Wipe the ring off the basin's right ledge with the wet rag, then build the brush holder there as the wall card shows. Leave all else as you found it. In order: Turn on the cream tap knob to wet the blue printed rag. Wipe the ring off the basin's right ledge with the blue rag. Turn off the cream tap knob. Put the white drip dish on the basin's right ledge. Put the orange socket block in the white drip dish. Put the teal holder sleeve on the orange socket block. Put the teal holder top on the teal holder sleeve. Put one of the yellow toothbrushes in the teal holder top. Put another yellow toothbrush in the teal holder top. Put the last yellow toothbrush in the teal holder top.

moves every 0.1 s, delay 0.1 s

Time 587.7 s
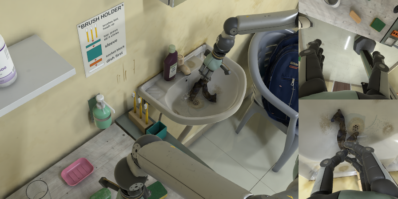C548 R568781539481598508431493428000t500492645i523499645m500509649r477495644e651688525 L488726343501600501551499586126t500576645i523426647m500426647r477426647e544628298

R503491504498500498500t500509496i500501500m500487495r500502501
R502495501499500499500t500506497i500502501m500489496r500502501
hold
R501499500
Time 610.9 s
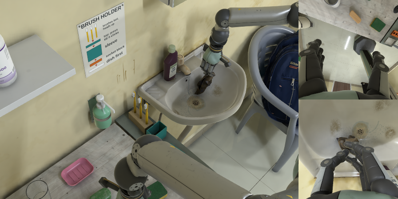C548 R570777540496600505430501429000t500494645i523500645m500510650r477496645e642684524 L488726343501600501551499586126t500576645i523426647m500426647r477426647e544628297

R513521485498500501500
R515530479497500501500
R509533475497501501500
R500533472496500501500
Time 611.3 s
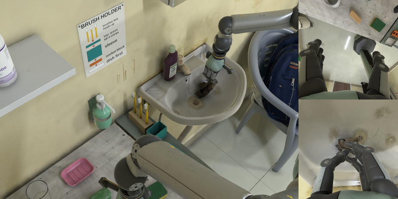C548 R574786534495600503430498429000t500494645i523500645m500510650r477496645e647688524 L488726343501600501551499586126t500576645i523426647m500426647r477426647e544628297

R489528472496500501500
R482525473497500501500
R477522475498500501500e473512492
R476520476498500501500
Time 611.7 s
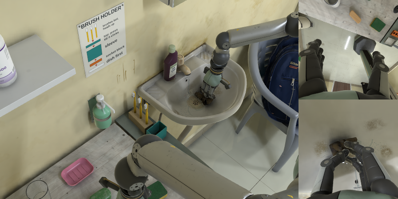C548 R571799522494600498430494429000t500494645i523500645m500510650r477496645e642696522 L488726343501600501551499586126t500576645i523426647m500426647r477426647e544628297

R475519476497500501500
R476518477497500501500
R481513483498500501500
R489509489
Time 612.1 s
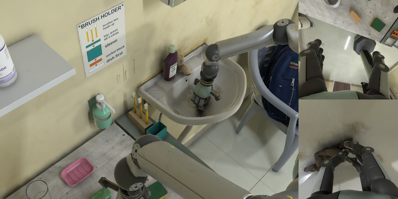C548 R559808512493600494430491430000t500494645i523500645m500510650r477496645e630701518 L488726343501600501551499586126t500576645i523426647m500426647r477426647e544628297

R495504495
hold
hold
hold
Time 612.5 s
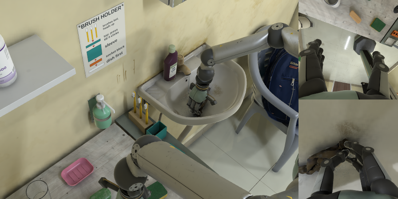C548 R556811509493599493430490430000t500494645i523500645m500510650r477496645e626703516 L488726343501600501551499586126t500576645i523426647m500426647r477426647e544628297

hold
hold
hold
hold
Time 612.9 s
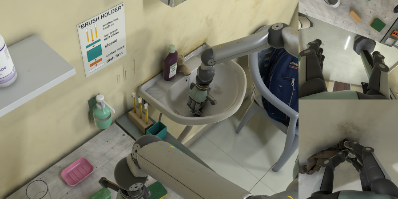C548 R556811509493599493430490430000t500494645i523500645m500510650r477496645e627703516 L488726343501600501551499586126t500576645i523426647m500426647r477426647e544628297

hold
hold
hold
hold
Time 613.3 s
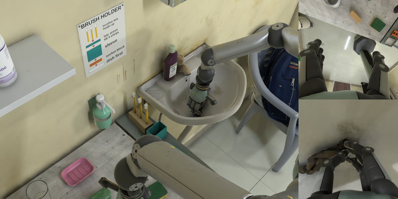C548 R556811509493599493430490430000t500494645i523500645m500510650r477496645e627703516 L488726343501600501551499586126t500576645i523426647m500426647r477426647e544628297

hold
hold
hold
Ri500501500m500488495r500501500
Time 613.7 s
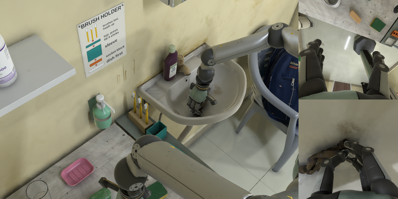C548 R556811509493599493430490430000t500494645i523500645m500510650r477496645e627703516 L488726343501600501551499586126t500576645i523426647m500426647r477426647e544628297

Rt500500499i500506501m500493496r500506501
Rt500490500i500515502m500504497r500518502
Rt500482500i500517501m500511497r500522501
Rt500481500i500516500m500514497r500517500
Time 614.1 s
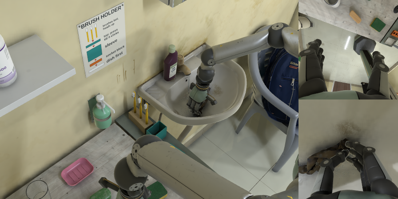C548 R556811509493599493430490430000t500492644i523505646m500510649r477502646e627703516 L488726343501600501551499586126t500576645i523426647m500426647r477426647e544628297

Rt500486500i500513500m500512499r500515500
Rt500493500m500507500
hold
hold
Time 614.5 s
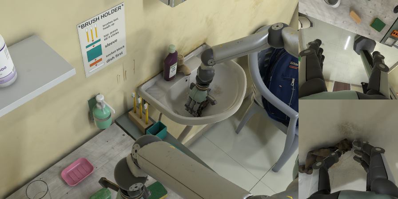C548 R556811509493599493430490430030t500475645i523522646m500523646r477521646e627703516 L488726343501600501551499586126t500576645i523426647m500426647r477426647e544628297

hold
hold
hold
R501498500
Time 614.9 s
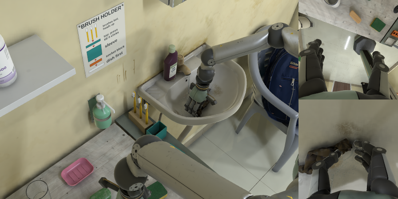C548 R556811509493599493430490430031t500475645i523523647m500524647r477524647e627703516 L488726343501600501551499586126t500576645i523426647m500426647r477426647e544628297

R501497500
R501497500
R502497499
R502497499
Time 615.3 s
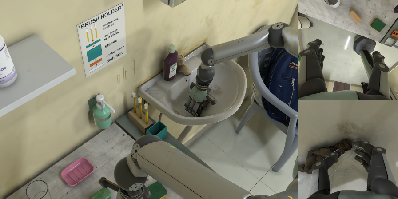C548 R556810509493599493430490430031t500475645i523523647m500524647r477524647e627703516 L488726343501600501551499586126t500576645i523426647m500426647r477426647e544628297

R501492500499499500500
R501486500
R502479502501497502500
R503476504503493505500
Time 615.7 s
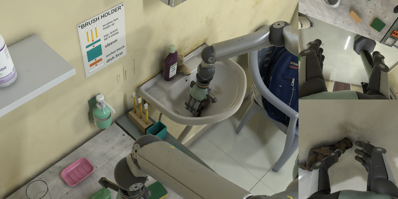C548 R556807509493599492430489429031t500475645i523523647m500524647r477524647e628702517 L488726343501600501551499586126t500576645i523426647m500426647r477426647e544628297

R504476509506486509500
R504481514509480512500e528486511
R505484516512477513500e530488510
R505485516513477513500e534490509
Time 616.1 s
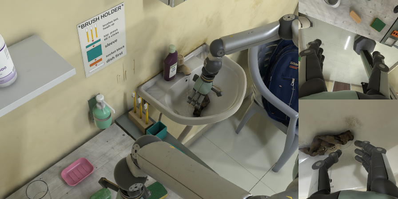C548 R557798513481598498447489416031t500475645i523524647m500524647r477524647e638696521 L488726343501600501551499586126t500576645i523426647m500426647r477426647e544628297

R506485516514476513500
R505485517516476513500
R505486516517478512500
R505486516518478511500
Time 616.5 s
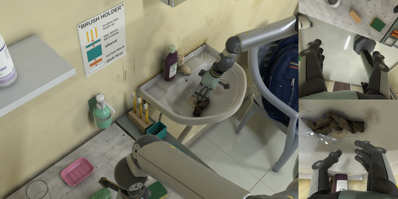C548 R558791520461592509482502402031t500475645i523524647m500524647r477524647e653692525 L488726343501600501551499586126t500576645i523426647m500426647r477426647e544628297

R504485517519477511500
R504486517518478510500
R503486517518478510500
R502485518519477510500
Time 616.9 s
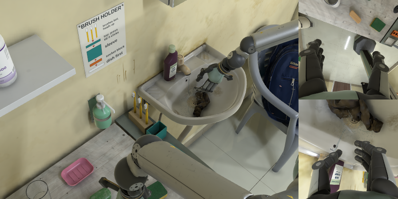C548 R559785528444581516512527405031t500475645i523524647m500524647r477524647e667691525 L488726343501600501551499586126t500576645i523426647m500426647r477426647e544628297

R502485519519476509500
R501485519518476509500
R500485520518476510500
R499485520517476510500
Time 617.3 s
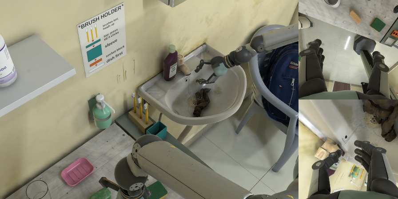C548 R559778536428568514537555425031t500475645i523524647m500524647r477524647e677691523 L488726343501600501551499586126t500576645i523426647m500426647r477426647e544628298

R499486520517477510500e501498500
R498486520517477511500
R497485520518478512500
R497486520518479513500
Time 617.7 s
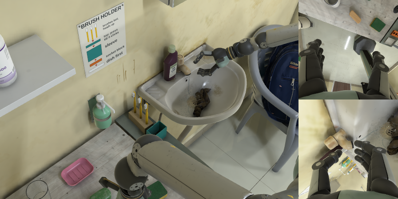C548 R558772545416554501548577458031t500475645i523524647m500524647r477524647e679690523 L488726343501600501551499586126t500576645i523426647m500426647r477426647e544628298

R496486519518481515500
R495487518518483515500
R488491513514486512500
R480494507510488508500
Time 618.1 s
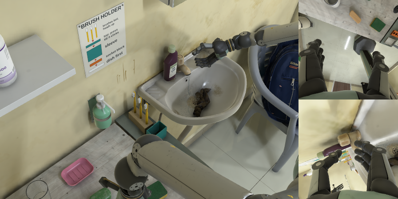C548 R556766554408537487538592494031t500475645i523524647m500524647r477524647e674694524 L488726343501600501551499586126t500576645i523426647m500426647r477426647e544628298

R480498501505492504500
R484499499501496502500
R491499498
R497499498500500500500
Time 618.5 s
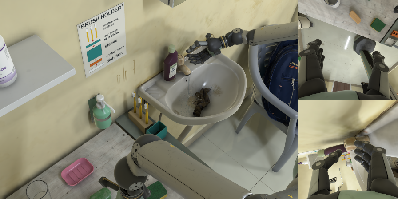C548 R547765556407531478530595507031t500475645i523524647m500524647r477524647e663699524 L488726343501600501551499586126t500576645i523426647m500426647r477426647e544628298

R499499499
R500499499
hold
hold
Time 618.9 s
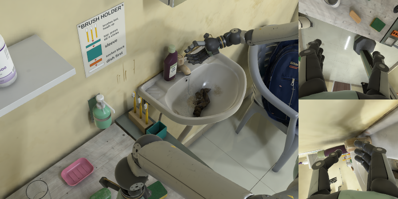C548 R546765556407531478530595507031t500475645i523524647m500524647r477524647e662699524 L488726343501600501551499586126t500576645i523426647m500426647r477426647e544628297

hold
hold
hold
hold
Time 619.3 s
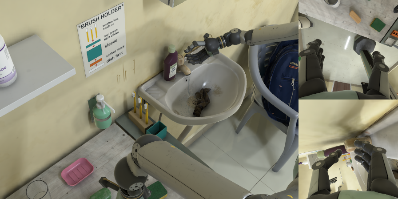C548 R546765556407531478530595507031t500475645i523524647m500524647r477524647e662699524 L488726343501600501551499586126t500576645i523426647m500426647r477426647e544628297

hold
hold
hold
hold
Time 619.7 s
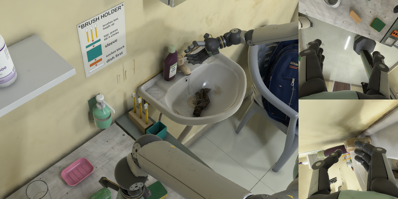C548 R546765556407531478530595507031t500475645i523524647m500524647r477524647e662699524 L488726343501600501551499586126t500576645i523426647m500426647r477426647e544628297

hold
hold
hold
hold
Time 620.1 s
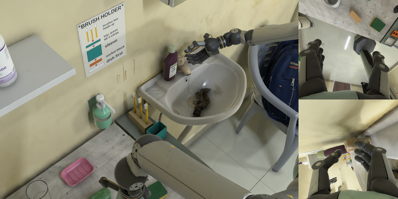C548 R546765556407531478530595507031t500475645i523524647m500524647r477524647e662699524 L488726343501600501551499586126t500576645i523426647m500426647r477426647e544628297

hold
hold
hold
hold
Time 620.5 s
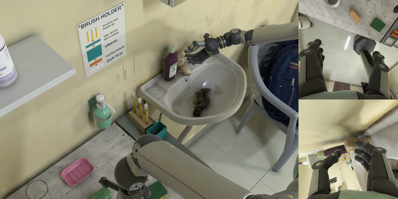C548 R546765556407531478530595507031t500475645i523524647m500524647r477524647e662699524 L488726343501600501551499586126t500576645i523426647m500426647r477426647e544628297

hold
hold
hold
hold
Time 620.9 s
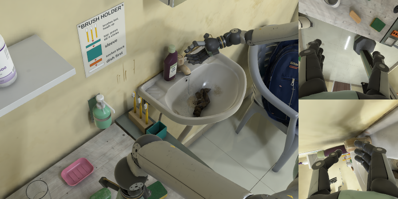C548 R546765556407531478530595507031t500475645i523524647m500524647r477524647e662699524 L488726343501600501551499586126t500576645i523426647m500426647r477426647e544628297

hold
hold
hold
hold
